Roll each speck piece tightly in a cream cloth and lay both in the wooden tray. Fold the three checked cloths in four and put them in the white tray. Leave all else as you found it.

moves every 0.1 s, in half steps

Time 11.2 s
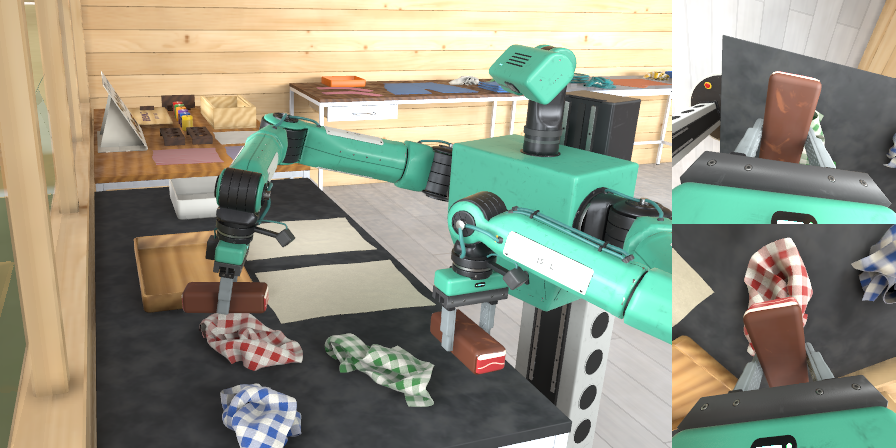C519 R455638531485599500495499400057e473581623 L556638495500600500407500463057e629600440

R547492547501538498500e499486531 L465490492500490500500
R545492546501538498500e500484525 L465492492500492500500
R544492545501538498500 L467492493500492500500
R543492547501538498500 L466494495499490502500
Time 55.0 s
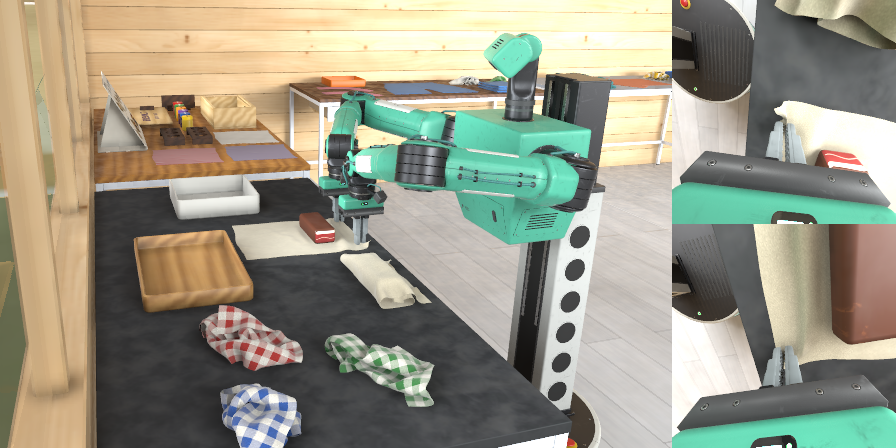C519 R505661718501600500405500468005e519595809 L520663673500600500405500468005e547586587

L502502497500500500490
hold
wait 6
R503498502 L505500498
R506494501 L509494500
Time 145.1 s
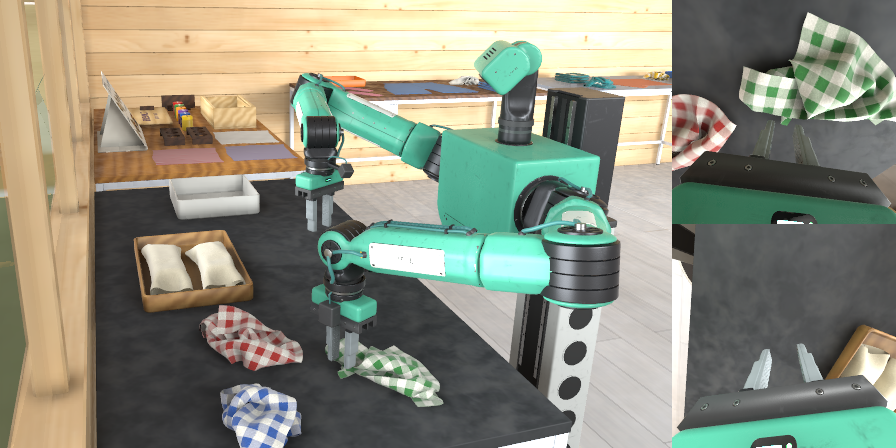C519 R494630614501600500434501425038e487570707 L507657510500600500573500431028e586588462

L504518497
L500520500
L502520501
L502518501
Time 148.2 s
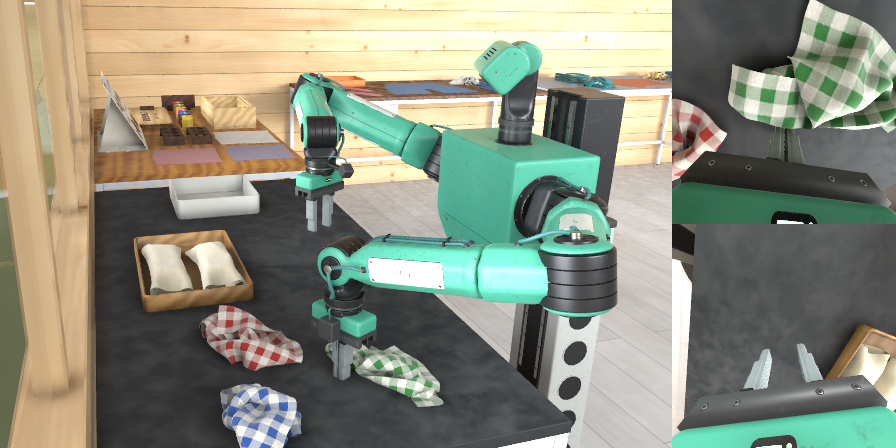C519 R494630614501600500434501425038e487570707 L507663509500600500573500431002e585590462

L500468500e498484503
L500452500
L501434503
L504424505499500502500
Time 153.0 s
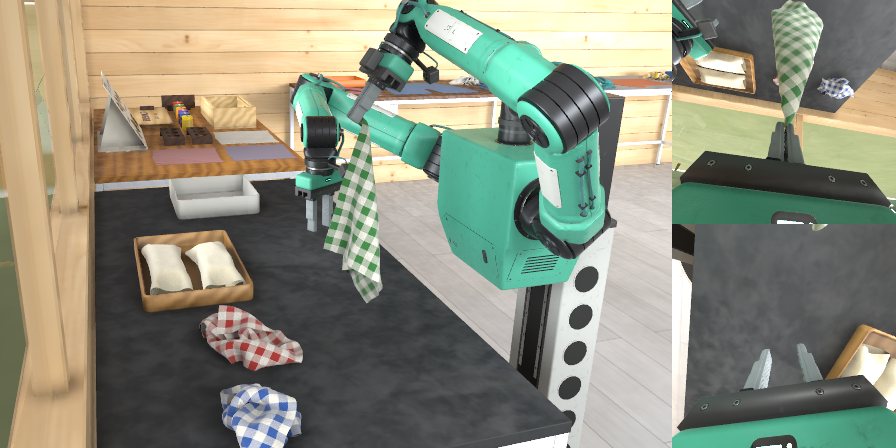C519 R494630614501600500434501425038e487570706 L508558556446582482532500405002e582539488

hold
hold
hold
hold
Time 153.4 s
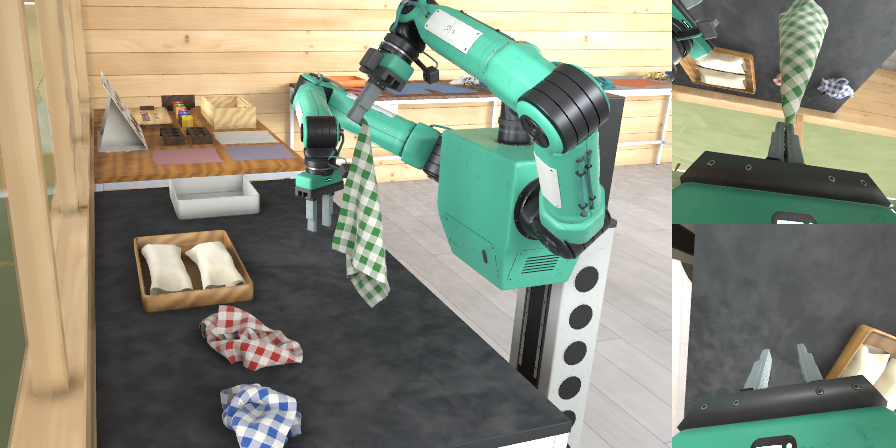C519 R494630614501600500434501425038e487570706 L508558556446582482532500405002e582539488

hold
hold
hold
hold
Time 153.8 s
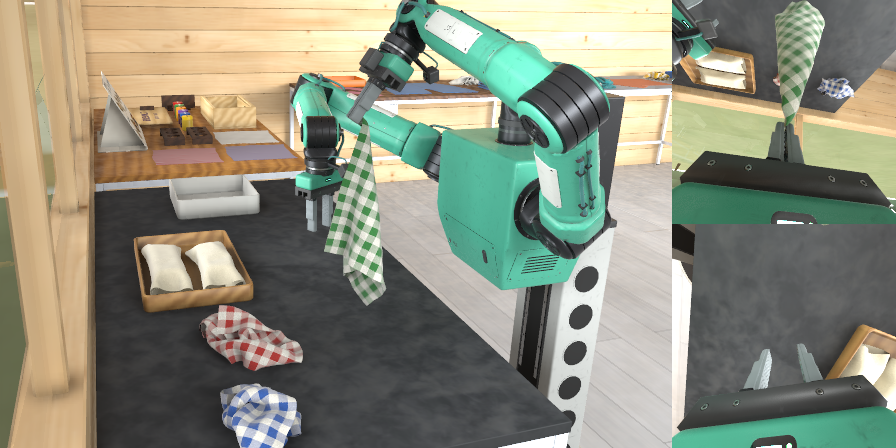C519 R494630614501600500434501425038e487570706 L508558556446582482532500405002e582539488

hold
hold
hold
hold
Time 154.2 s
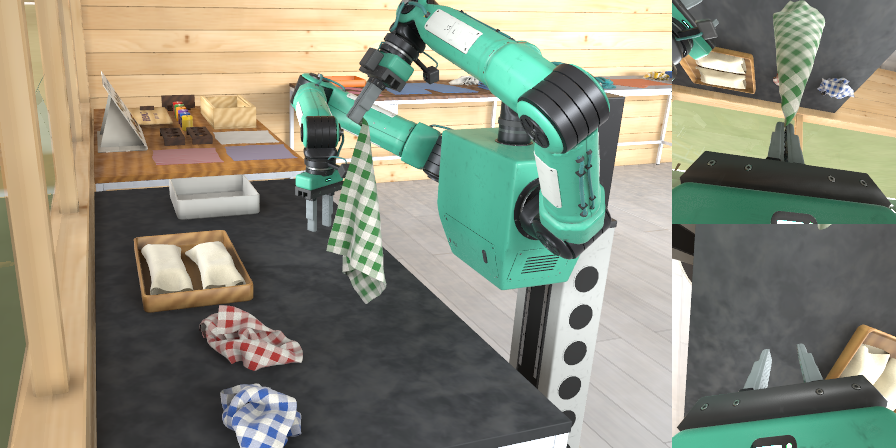C519 R494630614501600500434501425038e487570706 L508558556446582482532500405002e582539488

hold
hold
hold
hold
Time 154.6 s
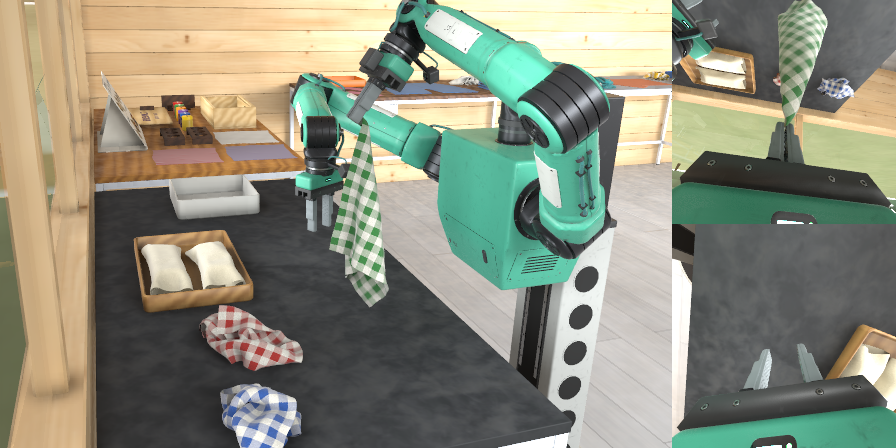C519 R494630614501600500434501425038e487570706 L508558556446582482532500405002e582539488

hold
hold
hold
hold
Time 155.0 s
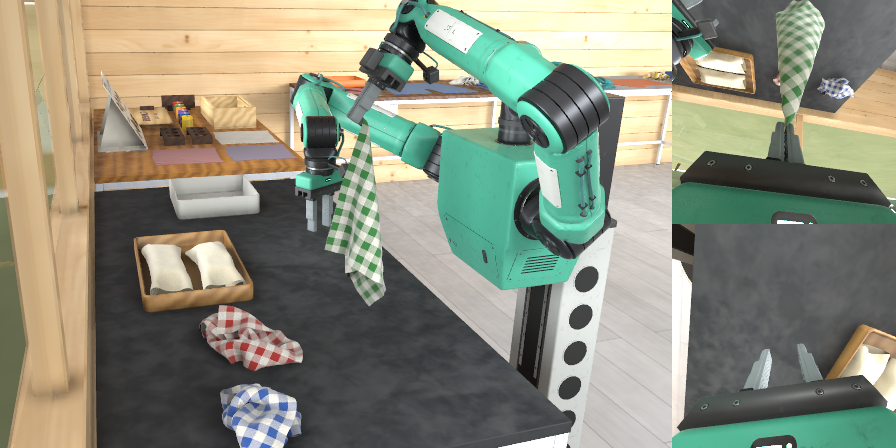C519 R494630614501600500434501425038e487570706 L508558556446582482532500405002e582539488

hold
hold
hold
hold
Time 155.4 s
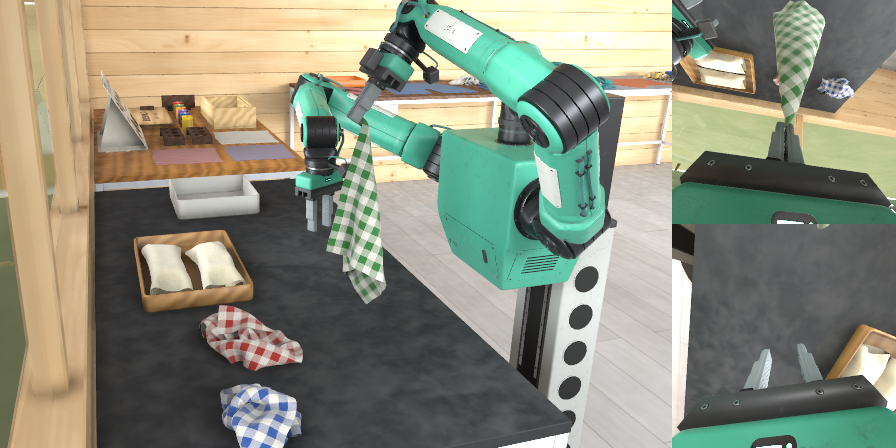C519 R494630614501600500434501425038e487570706 L508558556446582482532500405002e582539488

hold
hold
hold
hold
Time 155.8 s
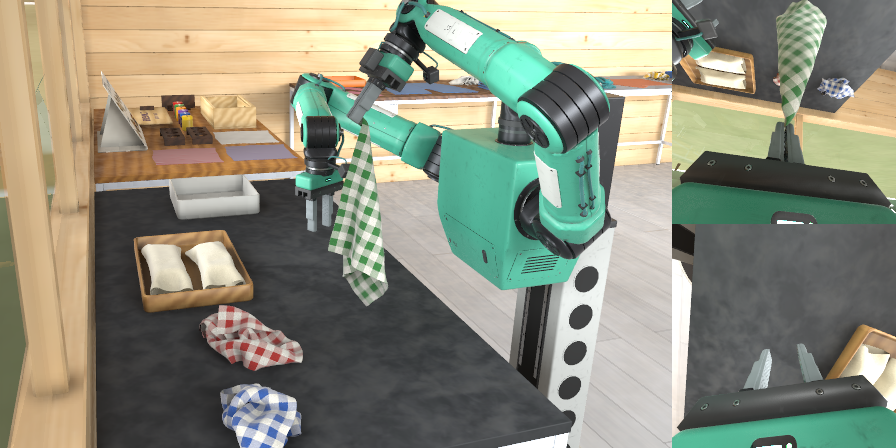C519 R494630614501600500434501425038e487570706 L508558556446582482532500405002e582539488

hold
hold
hold
hold
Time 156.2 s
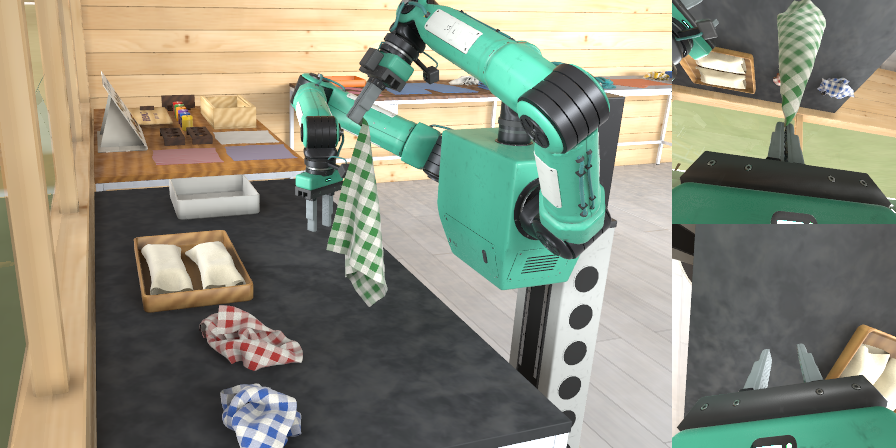C519 R494630614501600500434501425038e487570706 L508558556446582482532500405002e582539488

hold
hold
hold
hold
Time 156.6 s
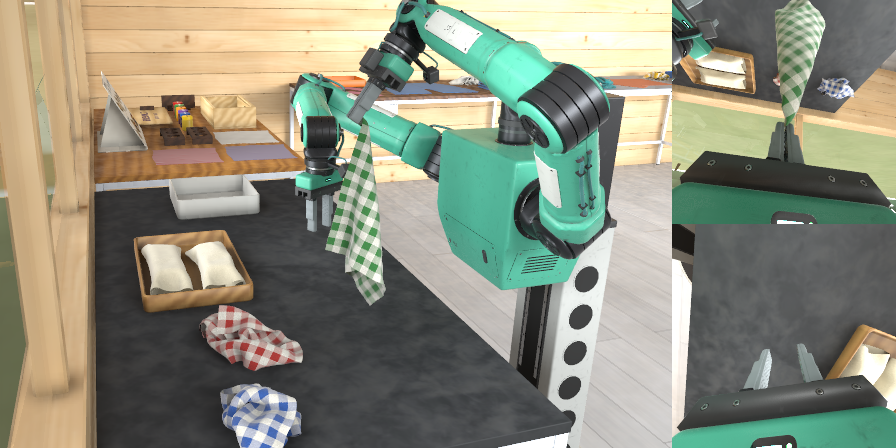C519 R494630614501600500434501425038e487570706 L508558556446582482532500405002e582539488

hold
hold
hold
hold
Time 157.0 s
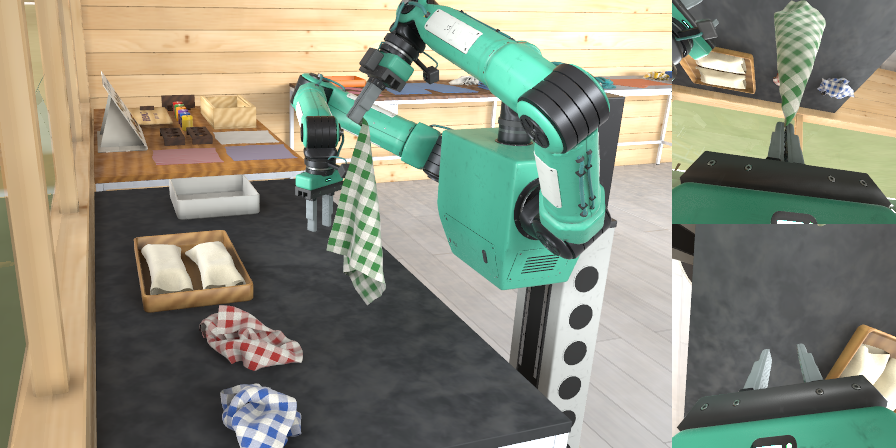C519 R494630614501600500434501425038e487570706 L508558556446582482532500405002e582539488

hold
hold
hold
hold
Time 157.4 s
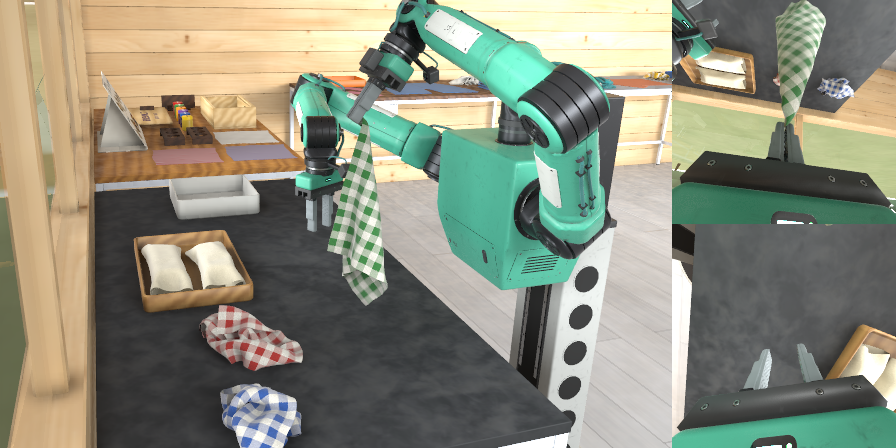C519 R494630614501600500434501425038e487570706 L508558556446582482532500405002e582539488

hold
hold
R503496499496502500503 L504498500500506500500
R504494497492504498500 L504498500500512500500
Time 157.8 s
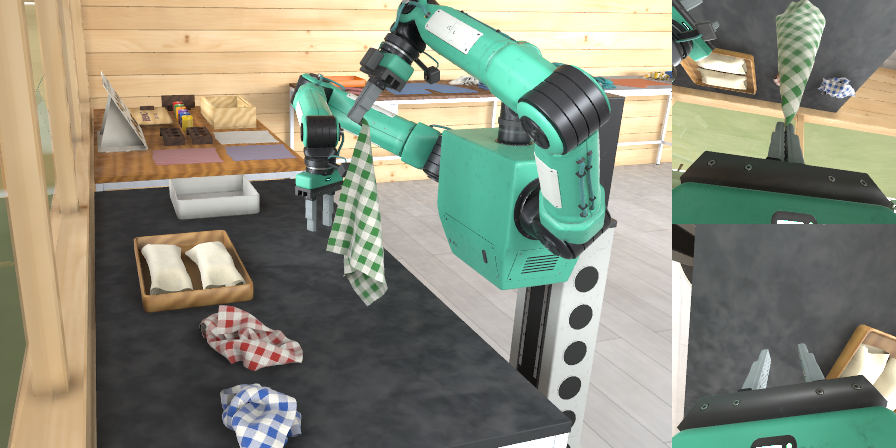C519 R494630614501600498433499426041e487570707 L509558555445582483530500405002e582539488

R508488493487506495500 L507498499502520501500e510516483
R513484489481508494500 L511498501502528501500
R517482486475510491500 L513498501503534499500
R518480485474512490500 L513500501503536499500
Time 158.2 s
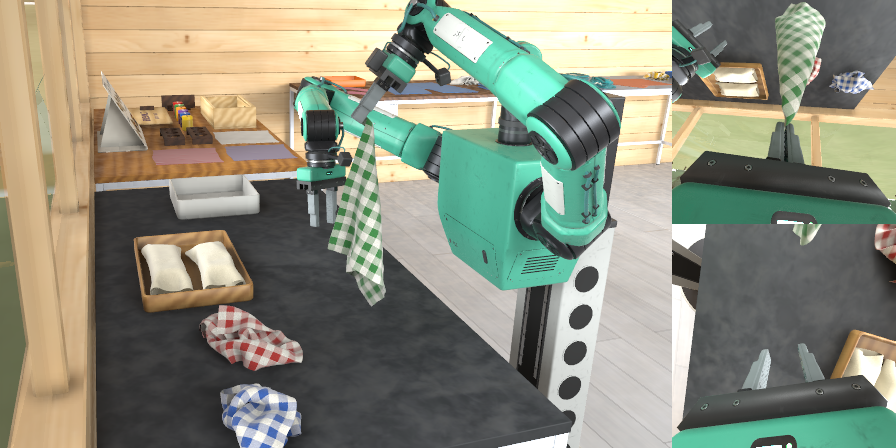C519 R496627612506599484429493430041e488572712 L510558555443582496510502401002e584544483

R517480482473512487500 L513500501503538499500
R516480479473512487500e509516530 L514498499502540501500
R519482478474512485500 L514498499501540503500
R520480477472512484500 L516498500499538502500
